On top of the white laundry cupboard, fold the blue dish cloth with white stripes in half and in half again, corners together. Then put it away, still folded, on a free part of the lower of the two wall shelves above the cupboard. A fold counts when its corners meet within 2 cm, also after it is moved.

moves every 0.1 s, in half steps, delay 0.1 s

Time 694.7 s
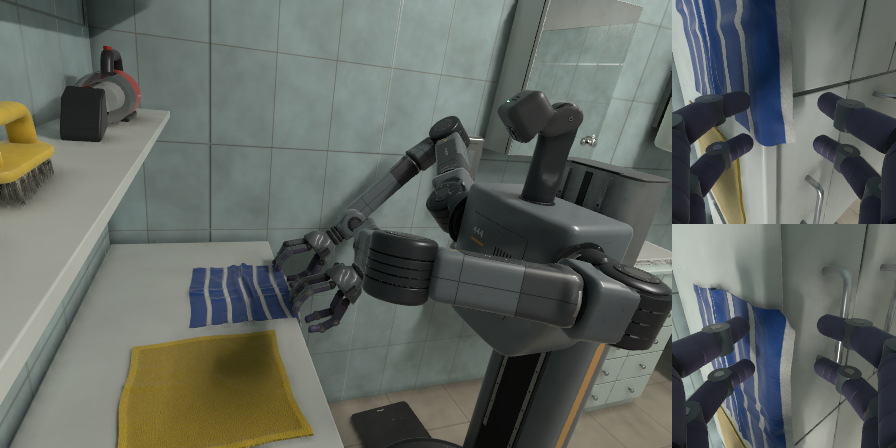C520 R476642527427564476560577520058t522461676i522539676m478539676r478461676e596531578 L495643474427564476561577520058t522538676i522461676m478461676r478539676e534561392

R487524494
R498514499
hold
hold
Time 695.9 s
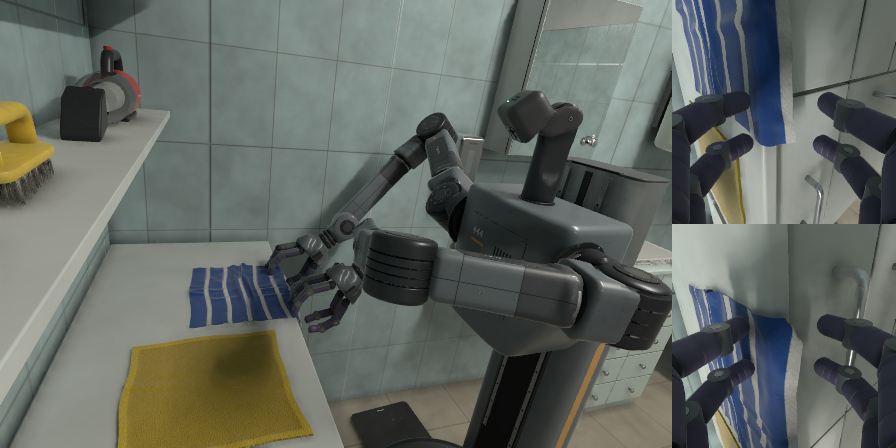C520 R471645525427564475560577520058t522461676i522539676m478539676r478461676e585528578 L495643474427564476561577520058t522538676i522461676m478461676r478539676e534561392

R525480508
R544496510
R532512508
R512524505e495510506
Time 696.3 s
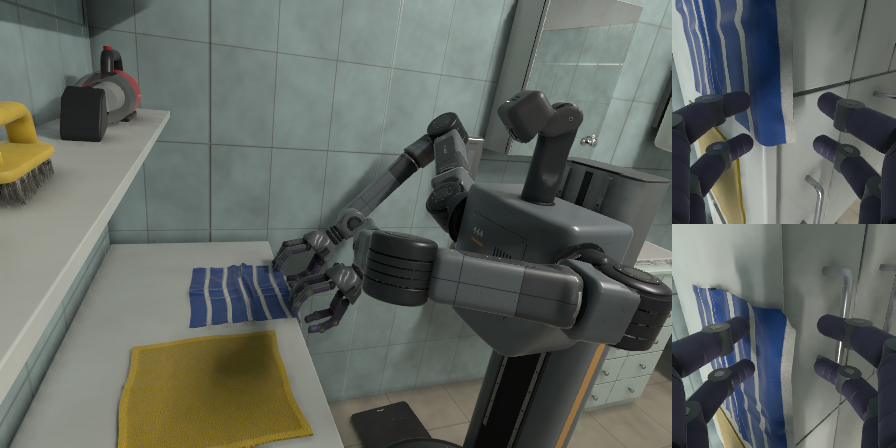C520 R477642527427564477561577520058t522461676i522539676m478539676r478461676e594527577 L495643474427564476561577520058t522538676i522461676m478461676r478539676e534561392

R500520500e485504503
R498508499e492500501
Re496498499
Re496498499
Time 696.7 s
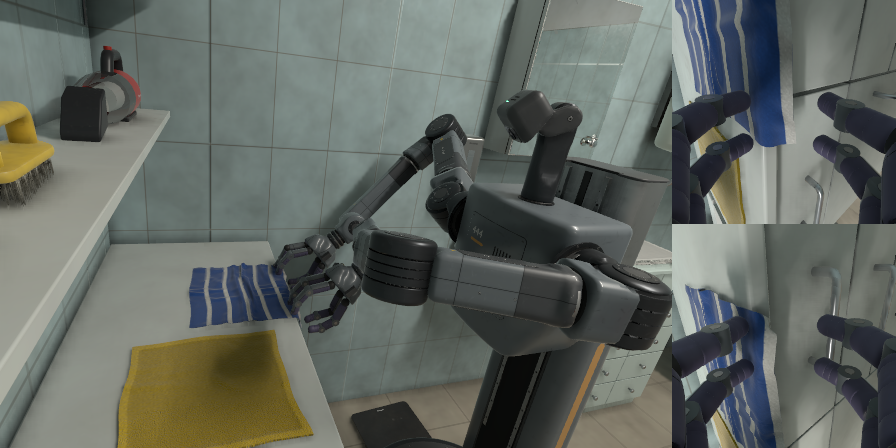C520 R477645527427564476561577520059t522460676i522539676m478539676r478460676e593528577 L495643474427564476561577520058t522538676i522461676m478461676r478539676e534561392

Re498500499
Rt500502500e500500500
Rr500502500e502500501
hold
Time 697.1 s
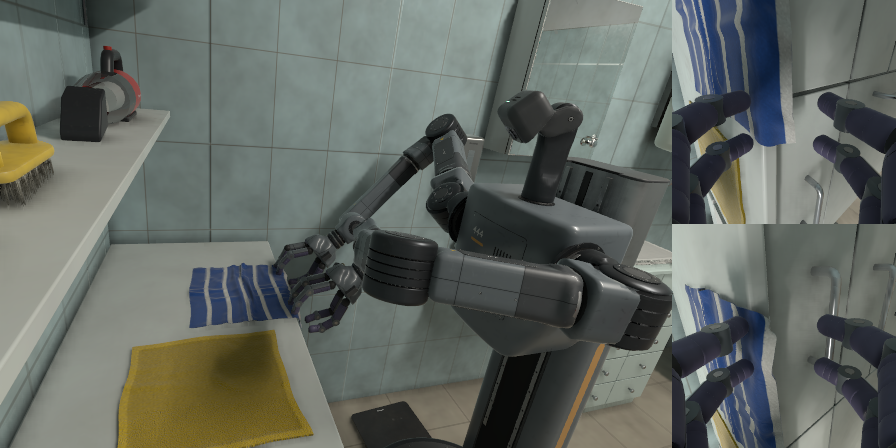C520 R477645527427564476561577520059t522461676i522539676m478539676r478460676e593528577 L495643474427564476561577520058t522538676i522461676m478461676r478539676e534561392

R493502499r500502500
R485502496
R482502493t499502501r500502500
R481502495r500503500
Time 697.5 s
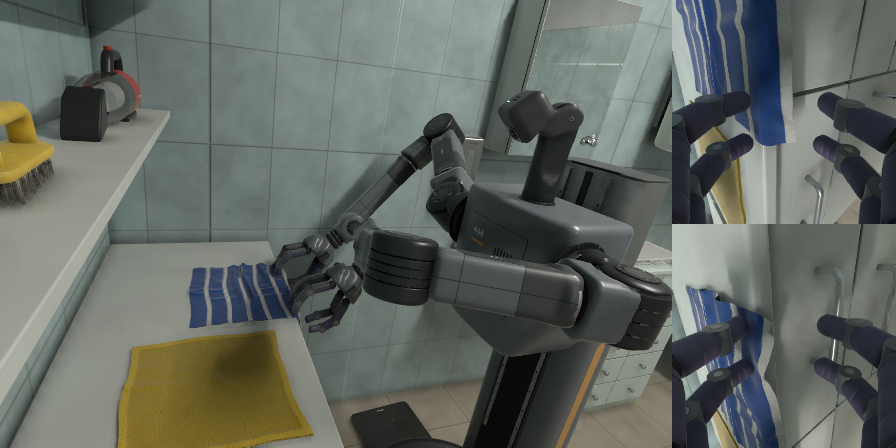C520 R476645527427564476561577520059t522461676i522539676m478539676r478461676e591528578 L495643474427564476561577520058t522538676i522461676m478461676r478539676e534561392

R483502496
R483504496
R482502493t500503499
R482502493
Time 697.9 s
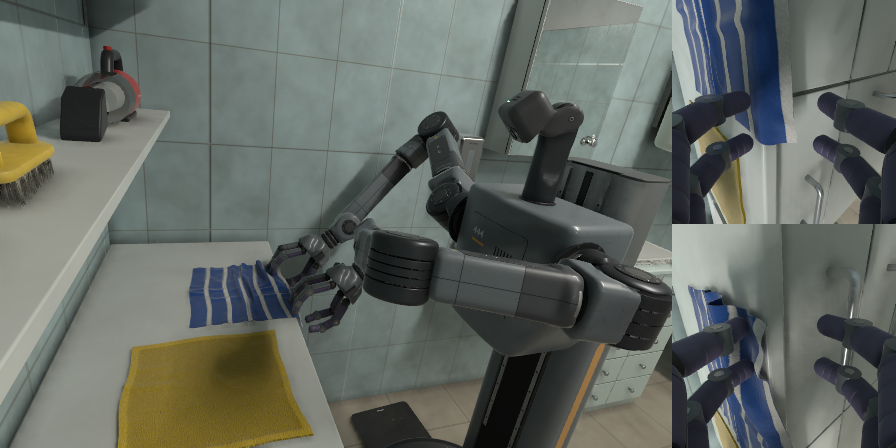C520 R472645526427564476561577520059t521461677i522539676m478539676r478461676e586527577 L495643474427564476561577520058t522538676i522461676m478461676r478539676e534561392

hold
hold
Rt501502500
hold
R500498500500500500500t501502499
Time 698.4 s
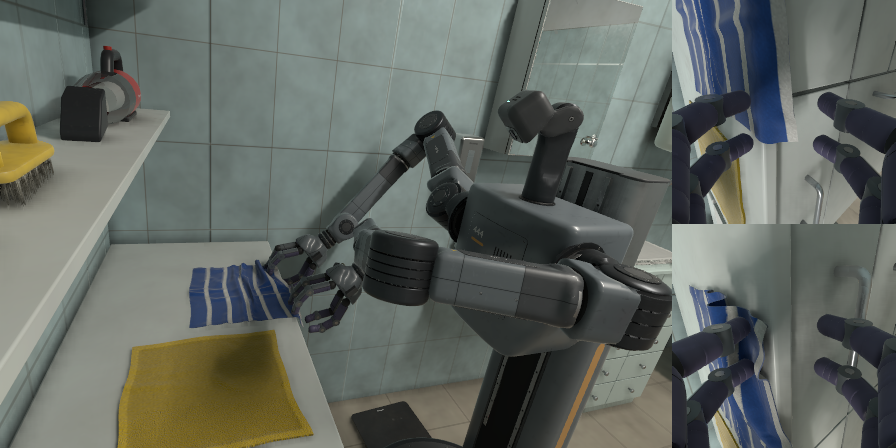C520 R470645525427564476561577520058t522462676i522539676m478539676r478462676e583527577 L495643474427564476561577520058t522538676i522461676m478461676r478539676e534561392

R499486502r500501499
R500474503498498499500
R511474506t500499500r500499500
R521484507t500498501
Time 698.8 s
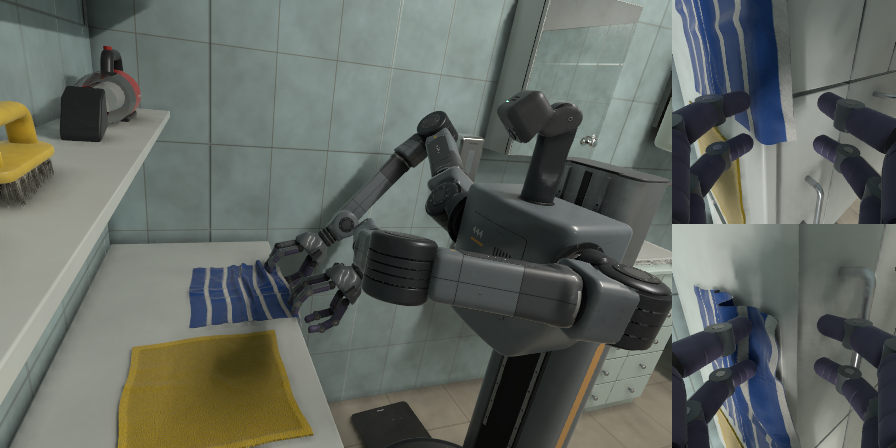C520 R470642525427564475561577520056t523464675i522539676m478539676r478463675e587528577 L495643474427564476561577520058t522538676i522461676m478461676r478539676e534561392

R516494503
hold
hold
hold
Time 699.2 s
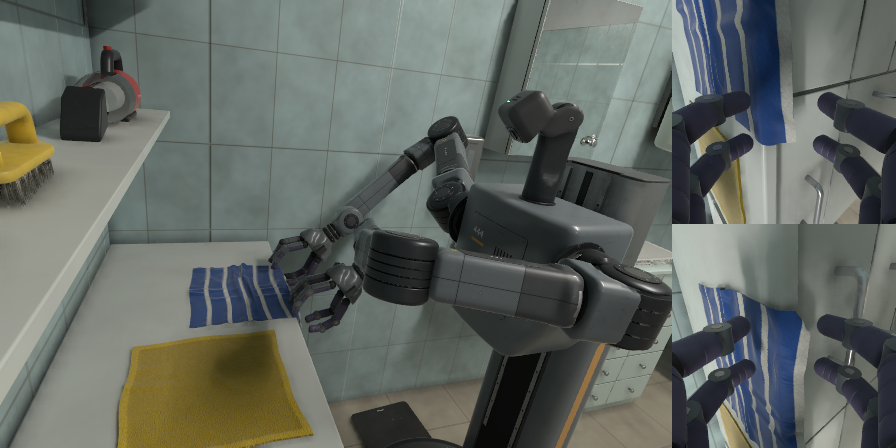C520 R473640526427564475561577520058t523462676i522539676m478539676r478462676e595530578 L495643474427564476561577520058t522538676i522461676m478461676r478539676e534561392

hold
hold
hold
hold
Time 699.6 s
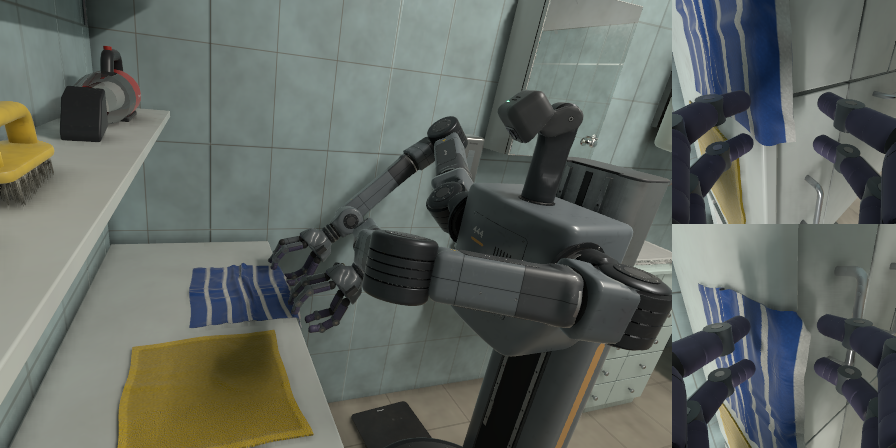C520 R473640526427564475561577520058t523462676i522539676m478539676r478462676e595530578 L495643474427564476561577520058t522538676i522461676m478461676r478539676e534561392

R497492500503500490500
R496486499508500481500
R494484495510500475500
R491482492510500472500
